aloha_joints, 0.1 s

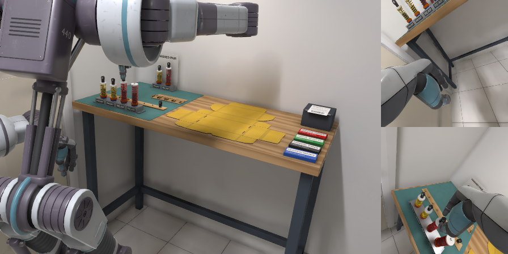R joints 113 31 -96 126 49 -82 86, 592 57 1006, 0 -1 -100, 97 23 -1, 10, tips 22 36 153, 24 79 155, 9 54 91. L joints -22 25 -17 140 -16 -58 36, 274 169 688, 0 0 -100, -100 0 0, 20, tips 22 -38 153, 30 -78 154, 6 -78 154. Torso joints 474. Base. Camera -753 -479 1333, 92 16 -36, 19 -98 6
[-0.386, 0.441, -0.293, 2.451, -0.283, -1.014, 0.626, 0.17, 0.022, -0.038, 0.153, 0.030, -0.078, 0.154, 0.006, -0.078, 0.154, 1.969, 0.542, -1.677, 2.202, 0.851, -1.433, 1.503, 0.08, 0.022, 0.036, 0.153, 0.024, 0.079, 0.155, 0.009, 0.054, 0.091, 0.474, 0.000, 0.000, 0.000]

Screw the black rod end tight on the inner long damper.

[-0.386, 0.442, -0.292, 2.448, -0.282, -1.013, 0.626, 0.17, 0.022, -0.038, 0.153, 0.030, -0.078, 0.155, 0.006, -0.079, 0.154, 1.985, 0.631, -1.694, 2.180, 0.951, -1.109, 1.062, 0.09, 0.022, 0.037, 0.153, 0.024, 0.079, 0.155, 0.009, 0.054, 0.093, 0.474, 0.000, 0.000, 0.000]
